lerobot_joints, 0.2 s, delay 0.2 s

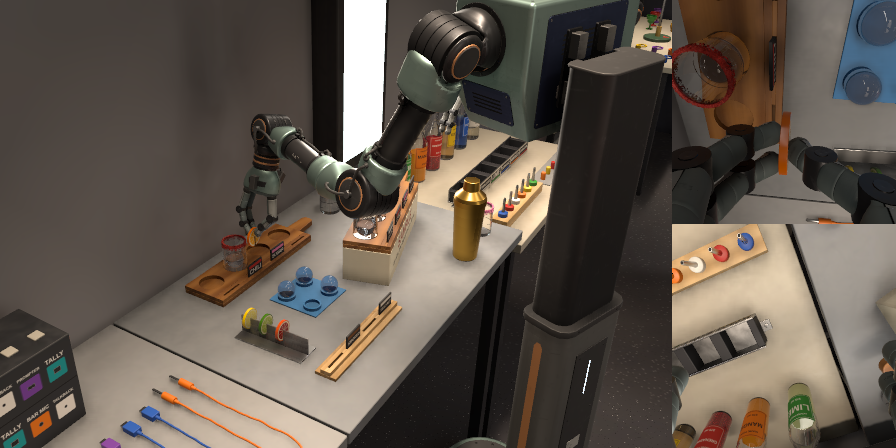R joints 23 16 93 16 -115 -89, 518 -328 244, 0 0 -100, 0 100 0, 126, tips 0 -75 146, 12 74 147, -12 74 147. L joints 16 12 86 -3 -103 16, 494 380 156, -3 26 -96, -94 -33 -6, 2, tips 0 10 145, 12 -9 146, -12 -9 147. Torso joints 943. Base. Camera -772 1127 970, 69 -54 -48, -61 -79 0
{"right_j1.pos": 22.7, "right_j2.pos": 15.6, "right_j3.pos": 93.0, "right_j4.pos": 16.1, "right_j5.pos": -115.3, "right_j6.pos": -89.1, "right_grip.pos": 100, "right_thumb_x.pos": 0.0, "right_thumb_y.pos": -74.9, "right_thumb_z.pos": 145.6, "right_index_x.pos": 11.5, "right_index_y.pos": 73.6, "right_index_z.pos": 146.7, "right_middle_x.pos": -11.5, "right_middle_y.pos": 73.6, "right_middle_z.pos": 146.7, "left_j1.pos": 15.5, "left_j2.pos": 12.4, "left_j3.pos": 85.9, "left_j4.pos": -3.5, "left_j5.pos": -102.5, "left_j6.pos": 15.8, "left_grip.pos": 1, "left_thumb_x.pos": 0.0, "left_thumb_y.pos": 9.8, "left_thumb_z.pos": 145.1, "left_index_x.pos": 11.5, "left_index_y.pos": -9.0, "left_index_z.pos": 146.4, "left_middle_x.pos": -11.5, "left_middle_y.pos": -8.6, "left_middle_z.pos": 146.8, "t1.pos": 943.1, "forward.pos": 0.0, "left.pos": 0.0, "turn_left.pos": 0.0}

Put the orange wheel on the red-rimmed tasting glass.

{"right_j1.pos": 22.6, "right_j2.pos": 15.7, "right_j3.pos": 93.2, "right_j4.pos": 16.2, "right_j5.pos": -115.4, "right_j6.pos": -89.0, "right_grip.pos": 100, "right_thumb_x.pos": 0.0, "right_thumb_y.pos": -74.9, "right_thumb_z.pos": 145.6, "right_index_x.pos": 11.5, "right_index_y.pos": 73.6, "right_index_z.pos": 146.8, "right_middle_x.pos": -11.5, "right_middle_y.pos": 73.6, "right_middle_z.pos": 146.8, "left_j1.pos": 32.8, "left_j2.pos": 7.1, "left_j3.pos": 60.6, "left_j4.pos": -9.4, "left_j5.pos": -93.5, "left_j6.pos": 15.4, "left_grip.pos": 0, "left_thumb_x.pos": 0.0, "left_thumb_y.pos": 2.8, "left_thumb_z.pos": 142.9, "left_index_x.pos": 11.5, "left_index_y.pos": -3.6, "left_index_z.pos": 144.3, "left_middle_x.pos": -11.5, "left_middle_y.pos": -3.7, "left_middle_z.pos": 144.8, "t1.pos": 943.1, "forward.pos": -0.1, "left.pos": 0.1, "turn_left.pos": 0.0}
